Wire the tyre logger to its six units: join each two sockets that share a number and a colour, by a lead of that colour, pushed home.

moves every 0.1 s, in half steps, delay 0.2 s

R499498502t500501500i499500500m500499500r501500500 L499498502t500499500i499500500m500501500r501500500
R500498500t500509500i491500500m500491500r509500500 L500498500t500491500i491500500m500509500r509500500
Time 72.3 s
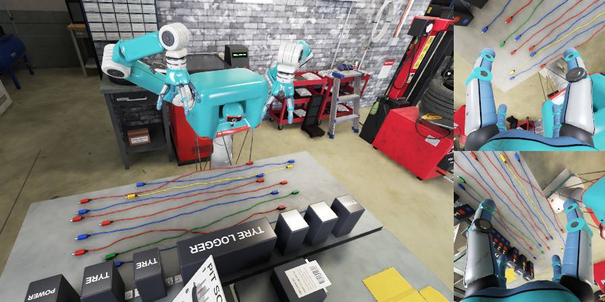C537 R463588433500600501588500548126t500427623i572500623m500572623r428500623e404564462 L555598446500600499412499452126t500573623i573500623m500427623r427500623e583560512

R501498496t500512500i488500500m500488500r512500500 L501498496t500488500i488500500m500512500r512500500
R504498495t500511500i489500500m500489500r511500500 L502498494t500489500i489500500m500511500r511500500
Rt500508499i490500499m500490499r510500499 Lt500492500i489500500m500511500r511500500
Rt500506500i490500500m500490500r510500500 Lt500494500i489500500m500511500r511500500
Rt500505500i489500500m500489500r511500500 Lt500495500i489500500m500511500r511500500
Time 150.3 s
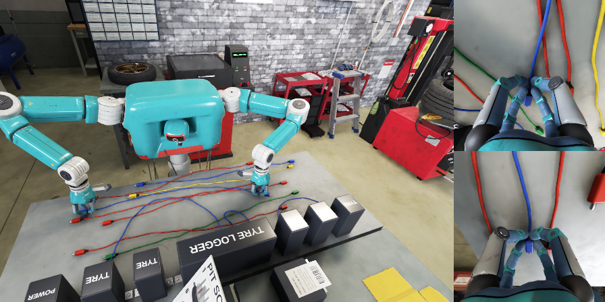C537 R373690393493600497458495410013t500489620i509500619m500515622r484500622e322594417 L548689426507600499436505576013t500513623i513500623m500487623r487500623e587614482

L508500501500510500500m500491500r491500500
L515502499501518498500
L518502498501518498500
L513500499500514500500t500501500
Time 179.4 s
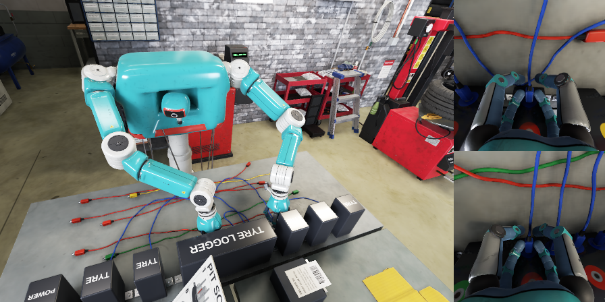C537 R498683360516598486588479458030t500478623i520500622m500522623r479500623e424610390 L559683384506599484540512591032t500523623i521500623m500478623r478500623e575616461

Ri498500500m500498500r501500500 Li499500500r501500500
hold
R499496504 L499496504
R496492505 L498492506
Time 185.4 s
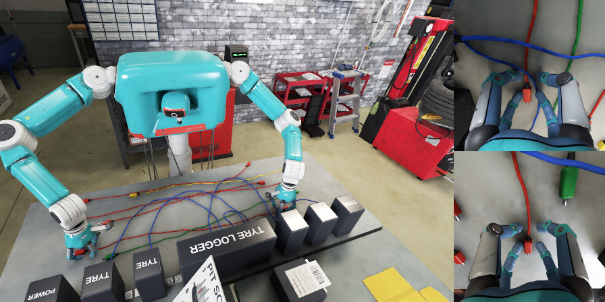C537 R391690351493600497456495411036t500476623i524500623m500524623r475500623e343605392 L569689405498600499407498536036t500524623i525500623m500475623r476500623e578625478

Rt500513493i480500490m500480490r520500490 L500500487503498491500t500498499i496500498m500504498r505500498
Rt500513494i480500490m500480490r520500490 L502502494502500494500t500492496i488500494m500512494r513500494
R500496500t500509496i486500493 Lt500487493i481500490m500520489r521500489
Ri490500495 Lt500486493i481500490m500521489r523500488
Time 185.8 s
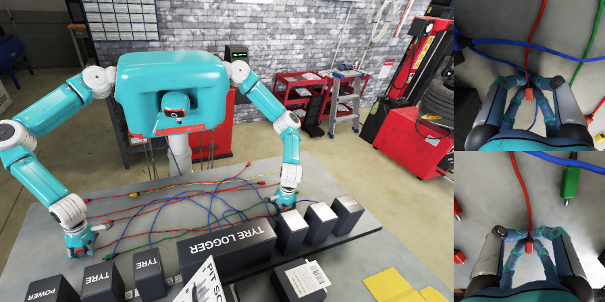C537 R391690351493600498456495410013t500489619i510500618m500515621r484500621e343605392 L570690402506600503406505535019t500515623i515500622m500483623r483500623e576625473

hold
Rm500482490r519500490 L500498500500500500500
Rt500507497i490500494
hold
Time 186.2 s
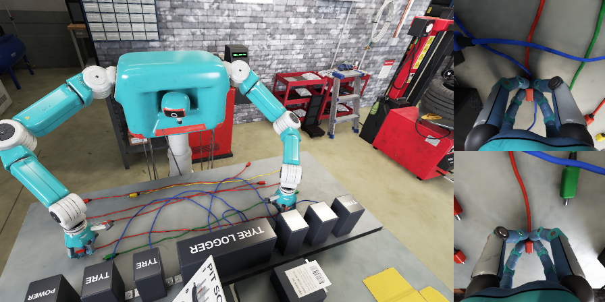C537 R391690351493600497456495410013t500489619i508500618m500515621r484500622e343605392 L570690402507600503407505535011t500510620i509500620m500485622r484500623e575625472

L499498502
Ri489500494m500481490
Rt500508496r520500490
R501480498500498500500 L498480506500502500500
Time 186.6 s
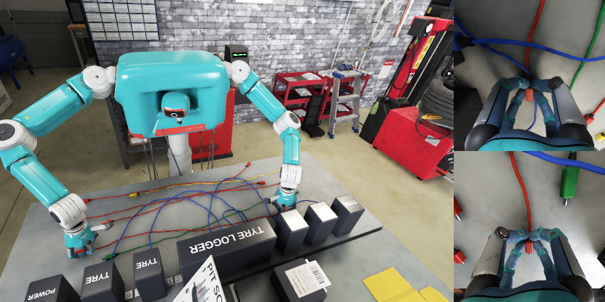C537 R391690351493600497456495410012t500490620i508500618m500515621r484500622e343605392 L570690402507600503407505535011t500509620i509500620m500485622r484500623e575625472

R502456494500494500500 L496456511500508500500
R504430489500488500500i489500494r520500489 L490428516500514500500
R507410486500482500500m500480489 L480410520500520500500
R510418489499474502500t500508495 L465418513501528498500
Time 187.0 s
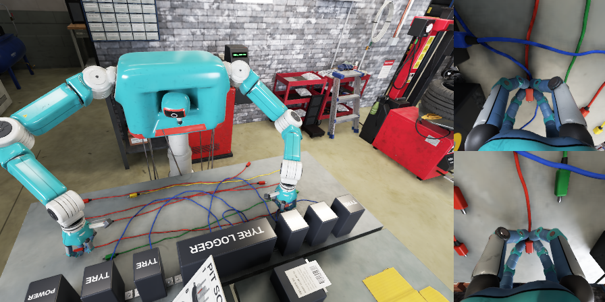C537 R391684350493600497459495409012t500490620i508500619m500515622r484500622e342603391 L569684403507600503408505539011t500509620i509500620m500485622r484500623e577623473

R517442495499468502500i488500493 L452444502501536498500
R516464502499464502500r521500489 L444468494501538498500
R518476504499464502500 L440478489501538498500t500493496
R516484508499464502500 L438484488500538500500
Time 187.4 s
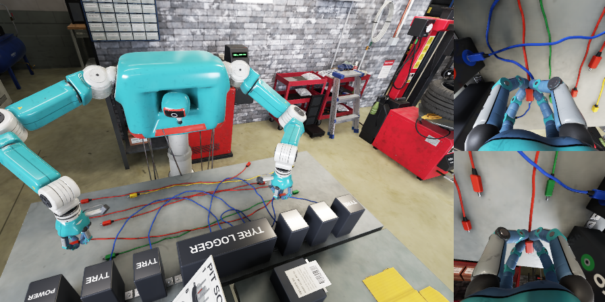C537 R395669348493600496479494402012t500490620i508500619m500515622r484500622e341595390 L562670405509600501419506558010t500508620i509500621m500485622r484500623e581618474

R518488509500464500500 L436488487500540500500m500520489
R518490509498462499500r521500488 L436492487500540500500
R518494509498462499500 L436492483499538497500
R516496510497464501500 L435494485499538497500
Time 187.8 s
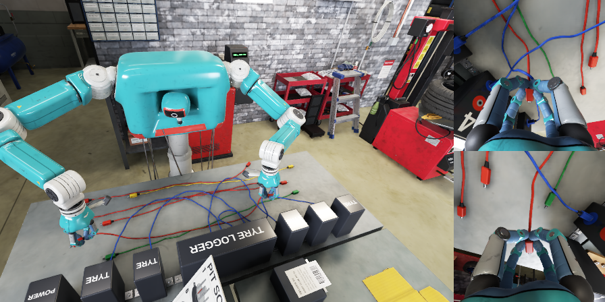C537 R398666349494600493506494400012t500490620i508500619m500515622r484500623e342594389 L549667402510600499439507579010t500508620i509500621m500485622r484500623e578618468

R516496510499464502500e507494494 L433496484500538500500
R516496510500464500500e507492494 L433496484499538502500
R517496511498464499500 L432496483497538501500
R516498510498464499500 L430496483498540499500
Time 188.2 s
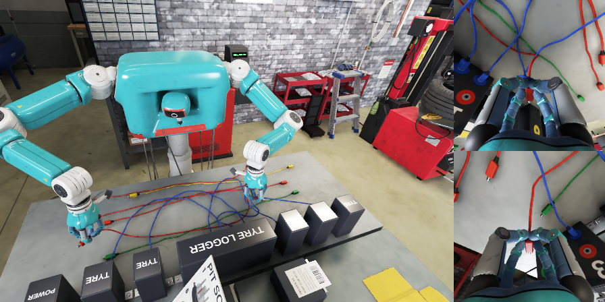C537 R402666351495599491533493406012t500490620i508500619m500515622r484500623e343593388 L536667398511599496464507593010t500508620i509500621m500485622r484500623e573619461

R516500510498464499500 L432496483498540499500
R516498508498464499500 L436496483498538499500
R516498508497464501500 L436498483500538500500e470490466
R517498506497464501500 L434496482500538500500
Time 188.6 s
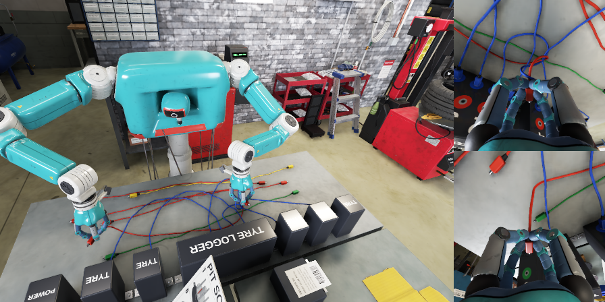C537 R406666353498599489557492418012t500490620i508500619m500515622r484500623e344593387 L523667394510599492493509599010t500508620i509500621m500485622r484500623e567618454

R518500504498464499500 L438498484498538499500
R521500501498464499500 L444500479497538501500
R520502497498464499500 L450502473497538501500
R521508484500470500500 L467508462498532499500
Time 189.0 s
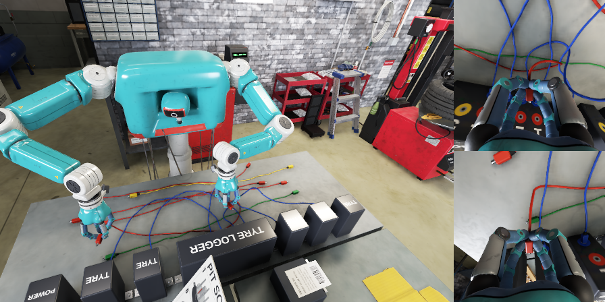C537 R410666353501599487577491437012t500490620i508500619m500515622r484500623e345593387 L509667390507599489521509597010t500508620i509500621m500485622r484500623e560617446

R518512468500478500500 L491514454498524499500
R518512462498486499500 L508514454498516499500
R516506463498492499500 L513508460498508499500
R510500472 L510502472
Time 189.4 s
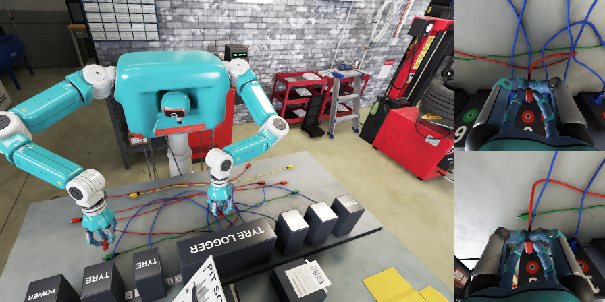C537 R414669348504599487588491454012t500490620i508500619m500515622r484500623e349594385 L504669381505599487542510590010t500508620i509500621m500485622r484500623e554615441

R507498481 L507498481
R503498491 L504496489
R502496494 L502496494
L501496496500502500500
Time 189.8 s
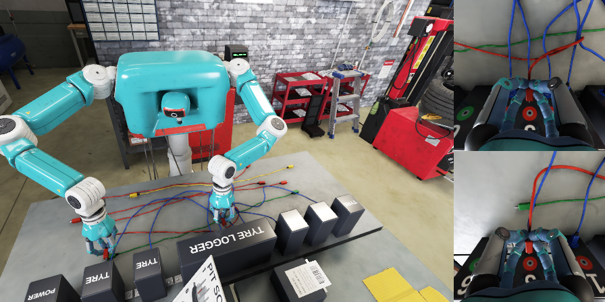C537 R417670343504599487589490456012t500490620i508500619m500515622r484500623e353596383 L506670375505599486544510589010t500508620i509500621m500485622r484500623e551614438

R500496500
R500498500
hold
hold
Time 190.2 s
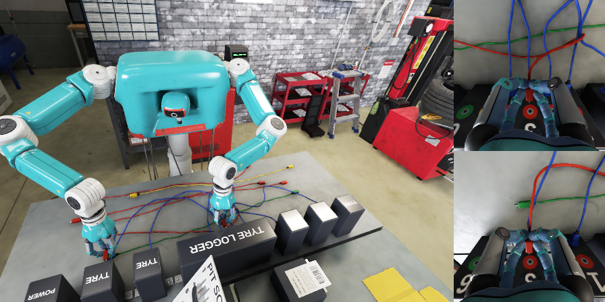C537 R417670342504599487589490456012t500490620i508500619m500515622r484500623e354596383 L506670374505599486545510589010t500508620i509500621m500485622r484500623e551613438

R504496489504498501500 L505498487
R509496476506496502500 L510498474
R511496470506494500500 L511498470498502499500
R508496473506494502500 L512498474
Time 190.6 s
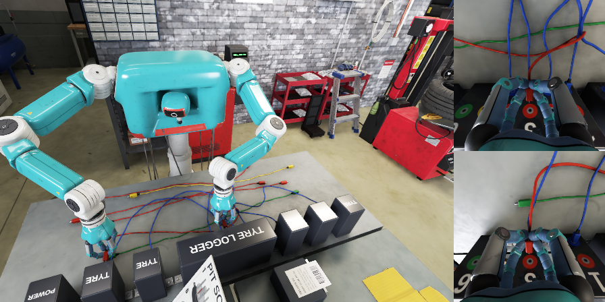C537 R418670340504599488590492456012t500490620i508500619m500515622r484500623e355596382 L507670373505599487545510589010t500508620i509500621m500485622r484500623e550613438

R505496481 L507496481
R505498487 L505496487
R503498491 L504496489
R503496491 L503492491
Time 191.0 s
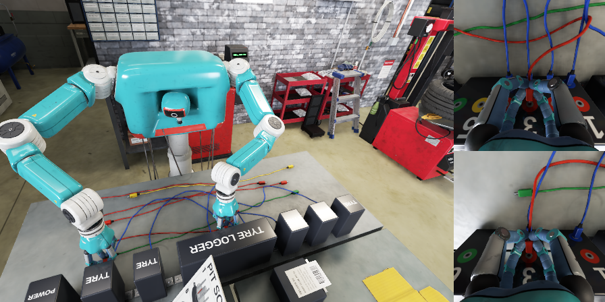C537 R419670335503600492591494459012t500490620i508500619m500515622r484500623e361597380 L509670367505599486545510588010t500508620i509500621m500485622r484500623e548612435

R503494491 L503488492
R504496489t500508496 L505486493
hold
R505496493
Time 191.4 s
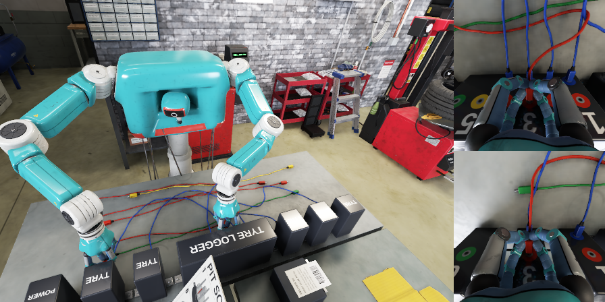C537 R420670333502600492591494459010t500492619i508500620m500515622r484500623e363597379 L510669366505599486545510588010t500508620i509500621m500485622r484500623e546611435

Ri487500492m500480489
hold
R504494495497500497500t500509495i483500488m500475485r525500484 L502492494496500499500t500490494i482500488m500524485r526500484
R503494491491500495500t500517488i473500477m500465473r536500472 L505494493491500497500t500486491i476500482m500530479r532500478
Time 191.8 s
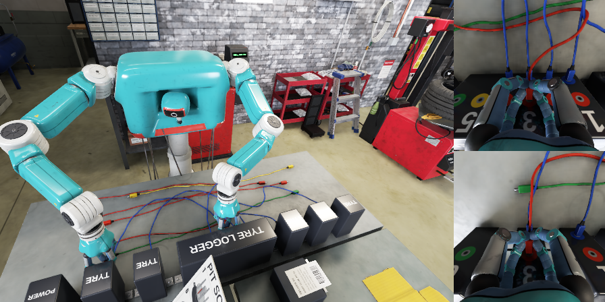C537 R420670333502600492591495459009t500493619i508500620m500515622r484500623e363598379 L510669366504599487546510588010t500508620i509500620m500485623r484500623e546610434

R504492489485500494500t500518487i471500475m500464471r537500470 L508494490482500496500t500485490i475500481m500530478r532500477
R506490483485500494500i472500475r537500471 L511492483482500496500i476500481
R508488477487500495500t500517488i473500477m500465472r536500472 L515492478487498495500i476500482
R509488476t500516488i474500478m500466473r535500473 L515492478t500486491i477500483m500529479r531500478
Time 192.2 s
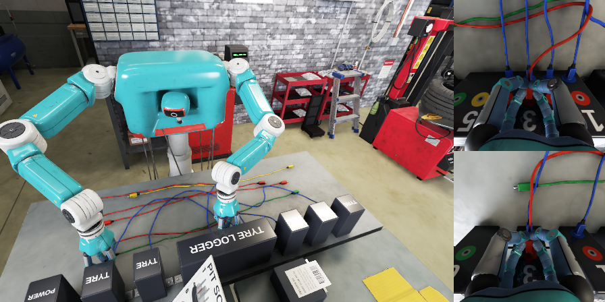C537 R420670333505599487591490459008t500493619i508500620m500515623r485500623e361598380 L510669365506598480546515587009t500507619i509500620m500485623r485500623e548611435

R508488477t500515490i475500480m500467475r534500475 L514490480
R509488476t500514490i476500481m500468476r532500476 L515490478
Rt500513491i477500482m500469477r532500477
Ri478500483m500470478r531500478
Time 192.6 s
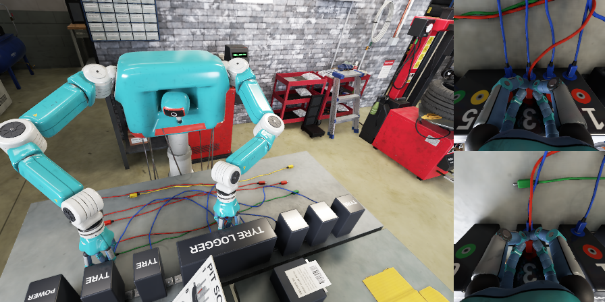C537 R420670332505599485591489459008t500493619i508500620m500515623r485500623e361598380 L510669364507597478546516587009t500507619i509500620m500485623r485500623e548611435

Rt500512492m500470479r530500479 Lt500487492i478500484m500528480r530500479
R508490479i479500484m500471480 L513492481
R504492489 L509494488
R501496498e486492503 L503496497
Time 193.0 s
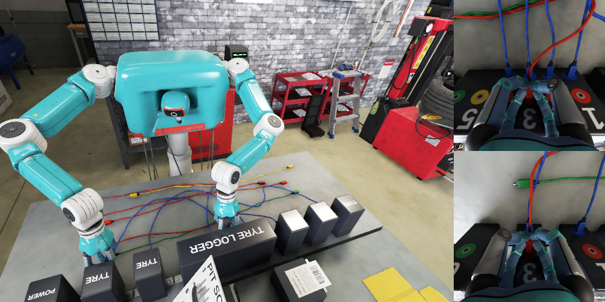C537 R420670332505599485591489459008t500493619i508500620m500515623r485500623e361598380 L510669364507597478546516587009t500507619i509500620m500485623r485500623e548611435

R499498502e489492502 L501498503
R498498506i479500485r529500480 L500498504
hold
Rt500506497i486500491m500478487r522500487 L499496504
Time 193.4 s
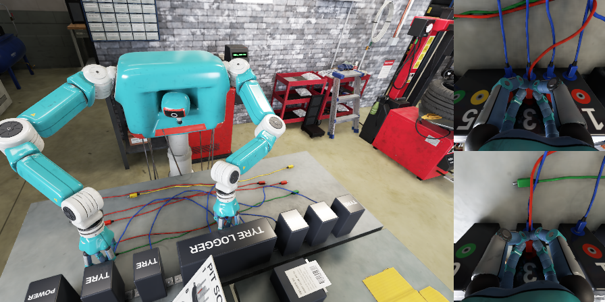C537 R420670332506598483591487460008t500493619i508500620m500515623r485500623e360597380 L510669365508597477546517587009t500507619i509500620m500485623r485500623e549612436

Rt500508495i484500489m500476485r524500485 Lt500488492i479500485m500528481r529500480
Rt500509494i482500487m500474483r527500483
Rt500510494i481500487m500473482r527500482 Lt500489493m500527482r529500481
Rt500504497i489500492m500481488r520500488 Lt500495496i487500491m500519488r521500487
Rt500492502i504500500m500497496r504500496 L499496502t500508501i503500499m500504496r504500495
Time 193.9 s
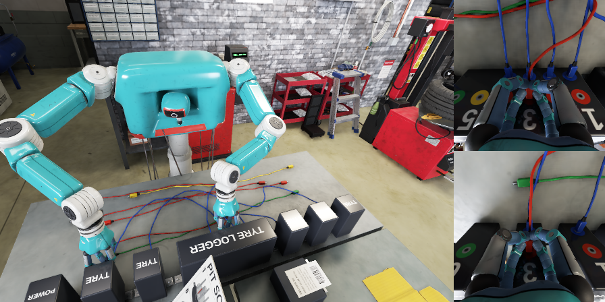C537 R420670332506598482591487460008t500493619i508500620m500515623r485500623e359597381 L510669365508597476546517587009t500507619i508500620m500485623r485500623e549612436

Rt500483504i516500503m500508500r492500500 Lt500517504i515500503m500492500r492500500
Rt500481505i518500504m500510500r491500500 Lt500518505i517500504m500490501r491500500
Rt500486503i518500503m500510500r491500500 Lt500515504i517500504m500489501r491500501
Rt500495501i508500501m500506500 Lt500505501i508500501m500494501
R500498500i502500500m500502500r498500500 Li502500500m500498500r498500500
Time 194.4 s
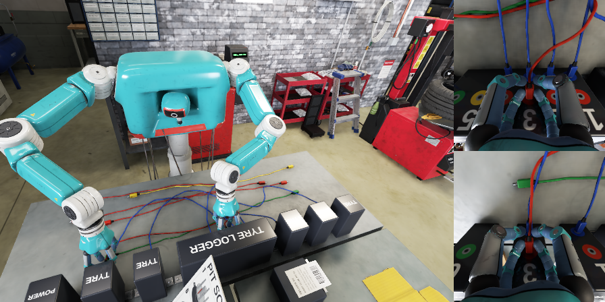C537 R420670333506598482591487460027t500480622i518500622m500520623r479500623e359597381 L510669365508597476546518587027t500521622i518500622m500480623r479500623e549612436

Rt500501500 Lt500498500
Rm500499501 Lt500498500i499500500m500501500
R499496504i499500500r501500500 L501496503i499500500
R498494506 L500494506
R497490508 L498490510
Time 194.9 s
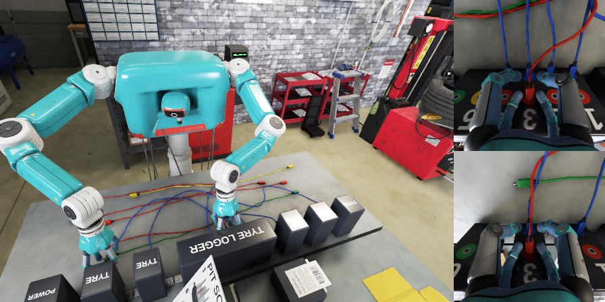C537 R420670333506598482591487460037t500475623i525500623m500525623r475500623e359597381 L510669365508597476546518587037t500525624i525500623m500475623r475500623e549612436

R494478515500506500500 L497476520500494500500
R490468522500514500500 L501466532502484501500
R490470522502522501500 L520472544504474501500e533494514
R491482518502528501500 L541484549504466501500
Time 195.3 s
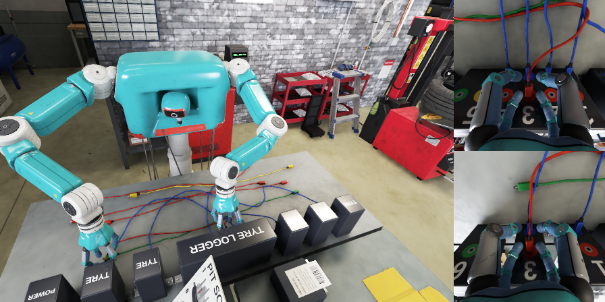C537 R419667335506598482589487457037t500475623i525500623m500525624r475500623e357596381 L510666368509597476543518589036t500524624i525500623m500475623r475500623e551612437

R495490513504532501500 L558494551504462501500
R494494511504534501500 L562498551505462504500
R494496511502534501500 L562500551505462504500
R494498511502532501500 L562502551503464503500
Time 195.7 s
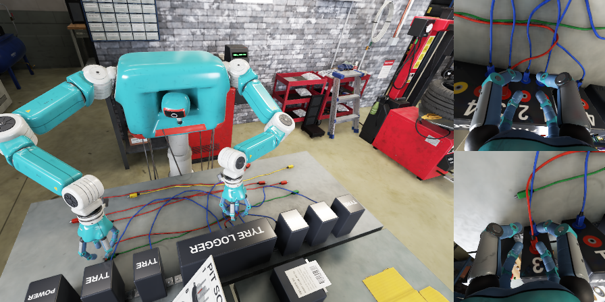C537 R417664338502599483578488439036t500475623i525500623m500525624r475500623e355594382 L519664378513597482519516597036t500524624i525500623m500475623r475500623e559612442

R494498511503532499500 L564502551503464503500
R492498510503534499500 L565500549503462503500
R493498508503534499500 L563500549503462503500
R495498509502532501500 L563500549503462503500r501500500
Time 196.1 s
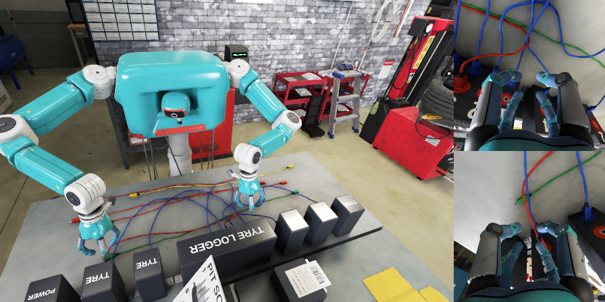C537 R416664340498599485561489421036t500475623i525500623m500525624r475500623e355595382 L533665389514598488491513599036t500524624i525500623m500475623r475500623e569614452

R495498509502532501500 L565500549503464503500
R495498509503532499500e503498499 L565500549501464503500e538494554
R493500508503534499500 L562500551501462503500
R493500506503534499500 L562500551500462504500
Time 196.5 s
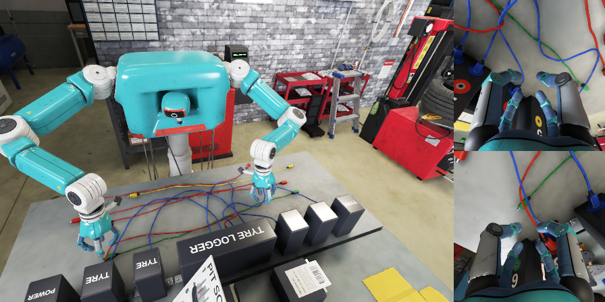C537 R415664342495599488539491409036t500475623i525500623m500525624r475500623e356596382 L547665399514599494464511593036t500524624i525500623m500475623r475500623e577615463

R493500508503532499500 L565502549500464504500
R495500509503532499500 L565500549500464504500
R493500508503534499500 L563500549500462504500
R493500508503534499500 L563502549500462504500
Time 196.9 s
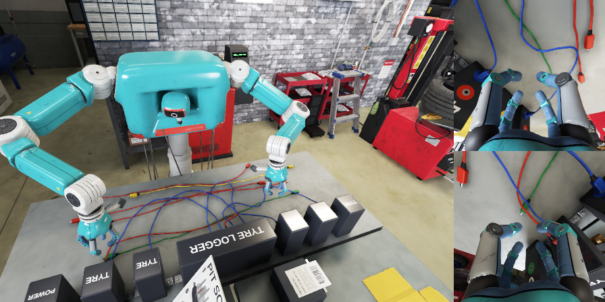C537 R413665343493599491516492402036t500475623i525500623m500525624r475500623e355596382 L561666410513599498440509579036t500524624i525500623m500475623r476500623e584614476

R493502508501532498500 L563504549500464504500
R495502509501532498500 L563508549501464503500
R495502509501532498500 L559520547499464504500
R493504506501532498500 L554534543499464504500
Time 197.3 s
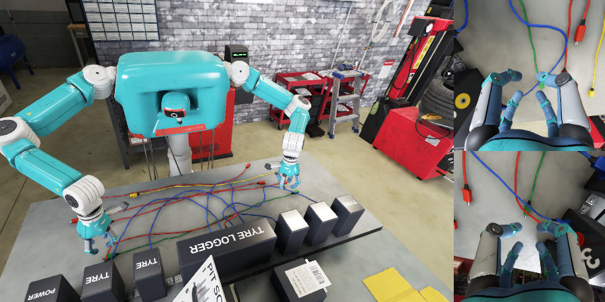C537 R412666345493600494491494401036t500475623i525500623m500525624r475500623e355597383 L575667420509600501420507559036t500524624i525500623m500475623r476500623e588612489

R493508506501526498500 L535546528499474502500
R496510505501520498500 L515550512500488500500
R499514504501514498500 L501542503500496500500
R499518502500508500500 L500530500500498500500
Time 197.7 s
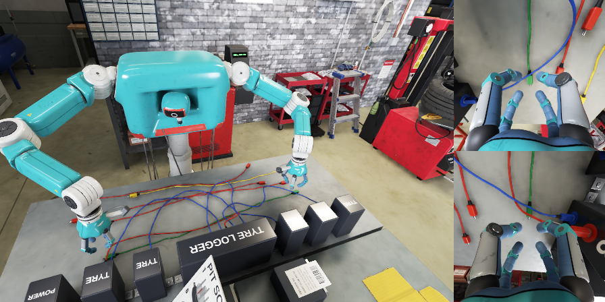C537 R411668346493600497470495405036t500475623i525500623m500525624r475500623e354599383 L584676427507600502409505540036t500524624i525500623m500475623r476500623e589612498

R499514502500504500500 L499516502500498500500
R499506502 L499506502
hold
hold
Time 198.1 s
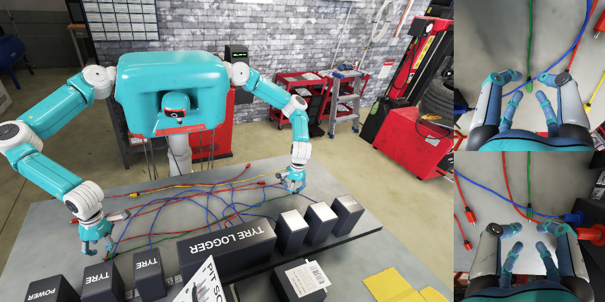C537 R411671346493600497464495407036t500475623i525500623m500525624r475500623e354601384 L584682428506600503408505538036t500524624i525500623m500475623r476500623e588616498

L500498500
hold
R498498499 L501498503
R488496493497498508500 L518496509501498496500
R476500489493496514500 L537496516503496491500
R480528491493496514500e510504497 L551504523505496487500
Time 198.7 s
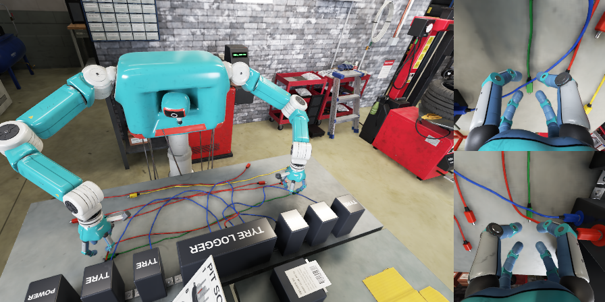C537 R410671346493600497464495407036t500475623i525500623m500525624r475500623e354601384 L585682428507600503408505538036t500524624i525500623m500475623r476500623e588616498

R487558495497498509500 L553518524505496487500
R496570499 L533532514
R503566503 L506538502501500496500e494512493
R514548507 L479524492
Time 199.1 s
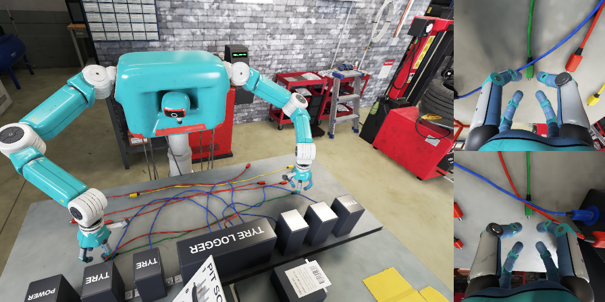C537 R407679344485599493467488406036t500475623i525500623m500525624r475500623e356603383 L595685432515599507407512536036t500524624i525500623m500475623r476500623e589614500

R523530513 L465506485
R539514521 L453500483499500502500
R550504527i501500501 L453498483499500504500
R547498524503500492500 L471496487494500511500
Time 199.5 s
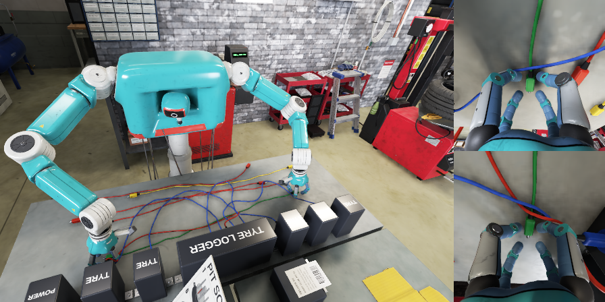C537 R410689345485599493467488406036t500475623i524500623m500525624r475500623e361609384 L590689430516598507408512536036t500524624i525500623m500475623r476500623e587617497

R532496516508500484500 L491496497491500518500
R512496507509500482500 L503496503491500518500
R498496499506500485500 L503498503494500515500
R492498497504500489500i501500500 L504498501496500511500
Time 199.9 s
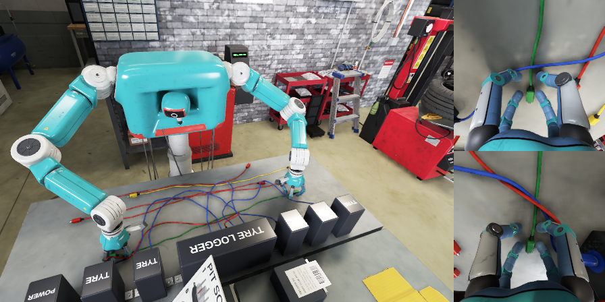C537 R419689350492600497467494406036t500475623i524500623m500525624r475500623e364612384 L585689428507600503407505535036t500524624i525500623m500475623r476500623e586619497

R494496498504500489500 L505498504497500509500
R496496499503500491500 L503496503495500507500
R496498500504500495500 L503496503
R497498501503500497500 L501498503499500502500
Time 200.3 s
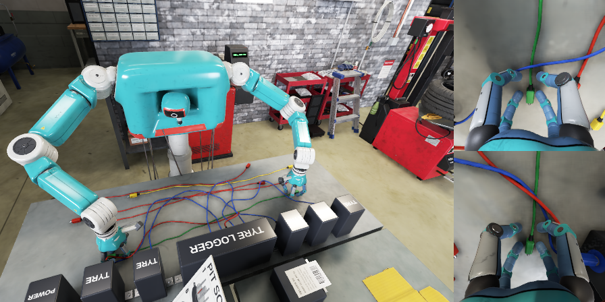C537 R418689349501600500466500406036t500475623i525500623m500525624r475500623e361612385 L586689428498600499406499535036t500524624i525500623m500475623r476500623e587618499

hold
hold
hold
R501500498495510507500t500509500i491500500m500491500r508500501 L499500502503506492500t500491500i491500500m500509500r508500500
R502502494493518514500t500512500i488500500m500488500r511500501 L499502502505510487500t500495499i495500499m500505499r504500499
